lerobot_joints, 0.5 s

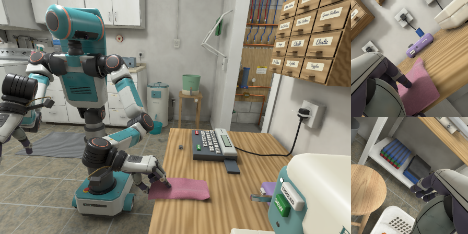R joints 53 -9 -36 93 -3 -104 36, 599 75 90, 0 0 -100, 100 0 0, 93, tips 15 -10 122, 21 103 119, 4 105 123, -13 105 119, -28 101 98. L joints 39 30 -21 81 -35 -107 84, 568 496 2, 0 54 -84, 0 -84 -54, 25, tips 15 -17 122, 15 -78 123, 6 -36 87, -9 -31 78, -18 -32 70. Torso joints 268. Camera 1003 557 402, -94 -4 -35, -6 100 4
{"right_j1.pos": 53.4, "right_j2.pos": -8.8, "right_j3.pos": -35.7, "right_j4.pos": 92.8, "right_j5.pos": -2.6, "right_j6.pos": -104.1, "right_j7.pos": 36.0, "right_grip.pos": 100, "right_thumb_x.pos": 14.8, "right_thumb_y.pos": -9.7, "right_thumb_z.pos": 122.0, "right_index_x.pos": 21.3, "right_index_y.pos": 103.4, "right_index_z.pos": 119.1, "right_middle_x.pos": 3.9, "right_middle_y.pos": 105.1, "right_middle_z.pos": 122.9, "right_ring_x.pos": -12.6, "right_ring_y.pos": 105.4, "right_ring_z.pos": 119.5, "right_little_x.pos": -28.4, "right_little_y.pos": 101.5, "right_little_z.pos": 98.4, "left_j1.pos": 39.2, "left_j2.pos": 30.3, "left_j3.pos": -21.1, "left_j4.pos": 81.3, "left_j5.pos": -35.3, "left_j6.pos": -106.8, "left_j7.pos": 83.6, "left_grip.pos": 27, "left_thumb_x.pos": 14.8, "left_thumb_y.pos": -17.0, "left_thumb_z.pos": 121.5, "left_index_x.pos": 15.2, "left_index_y.pos": -78.2, "left_index_z.pos": 123.2, "left_middle_x.pos": 6.5, "left_middle_y.pos": -36.4, "left_middle_z.pos": 86.6, "left_ring_x.pos": -8.5, "left_ring_y.pos": -31.2, "left_ring_z.pos": 78.5, "left_little_x.pos": -18.1, "left_little_y.pos": -32.1, "left_little_z.pos": 70.3, "t1.pos": 268.3}

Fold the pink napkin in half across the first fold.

{"right_j1.pos": 53.4, "right_j2.pos": -8.8, "right_j3.pos": -35.7, "right_j4.pos": 92.9, "right_j5.pos": -2.6, "right_j6.pos": -104.1, "right_j7.pos": 36.0, "right_grip.pos": 100, "right_thumb_x.pos": 14.8, "right_thumb_y.pos": -9.7, "right_thumb_z.pos": 122.0, "right_index_x.pos": 21.3, "right_index_y.pos": 103.4, "right_index_z.pos": 119.1, "right_middle_x.pos": 3.9, "right_middle_y.pos": 105.1, "right_middle_z.pos": 122.9, "right_ring_x.pos": -12.6, "right_ring_y.pos": 105.3, "right_ring_z.pos": 119.5, "right_little_x.pos": -28.4, "right_little_y.pos": 101.5, "right_little_z.pos": 98.4, "left_j1.pos": 39.5, "left_j2.pos": 30.0, "left_j3.pos": -21.3, "left_j4.pos": 81.5, "left_j5.pos": -35.5, "left_j6.pos": -107.3, "left_j7.pos": 83.3, "left_grip.pos": 21, "left_thumb_x.pos": 14.9, "left_thumb_y.pos": -23.4, "left_thumb_z.pos": 122.2, "left_index_x.pos": 15.3, "left_index_y.pos": -77.3, "left_index_z.pos": 123.2, "left_middle_x.pos": 6.6, "left_middle_y.pos": -36.1, "left_middle_z.pos": 86.7, "left_ring_x.pos": -8.6, "left_ring_y.pos": -31.7, "left_ring_z.pos": 78.4, "left_little_x.pos": -17.5, "left_little_y.pos": -32.3, "left_little_z.pos": 70.6, "t1.pos": 268.3}
